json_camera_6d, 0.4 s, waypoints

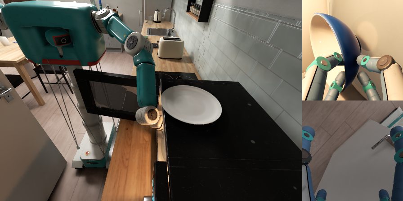R -1115 -290 477, -4 77 64, 100 4 2, 126, tips 0 -73 123, 72 0 123, 0 72 123, -72 0 123. L 151 155 599, 78 46 43, -41 89 -21, 23, tips 0 17 123, 17 0 124, 0 -19 123, -19 0 123. Camera 1510, 4 -77 -64
{"right": {"position": [-1.115, -0.290, 0.477], "rotation": [0.007, -0.638, 0.770, 0.999, 0.039, 0.023], "gripper": 0.126, "thumb": [0.000, -0.073, 0.123], "index": [0.072, 0.000, 0.123], "middle": [0.000, 0.072, 0.123], "ring": [-0.072, 0.000, 0.123]}, "left": {"position": [0.151, 0.155, 0.599], "rotation": [0.480, 0.014, -0.877, -0.410, 0.887, -0.211], "gripper": 0.023, "thumb": [0.000, 0.017, 0.123], "index": [0.017, 0.000, 0.124], "middle": [0.000, -0.019, 0.123], "ring": [-0.019, 0.000, 0.123]}}

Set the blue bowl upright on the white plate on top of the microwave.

{"right": {"position": [-1.115, -0.290, 0.477], "rotation": [0.007, -0.637, 0.771, 0.999, 0.039, 0.023], "gripper": 0.126, "thumb": [0.000, -0.073, 0.123], "index": [0.072, 0.000, 0.123], "middle": [0.000, 0.072, 0.123], "ring": [-0.072, 0.000, 0.123]}, "left": {"position": [0.143, 0.149, 0.594], "rotation": [0.474, 0.019, -0.880, -0.423, 0.882, -0.209], "gripper": 0.020, "thumb": [0.000, 0.015, 0.122], "index": [0.005, 0.000, 0.121], "middle": [0.000, -0.016, 0.121], "ring": [-0.016, 0.000, 0.121]}}
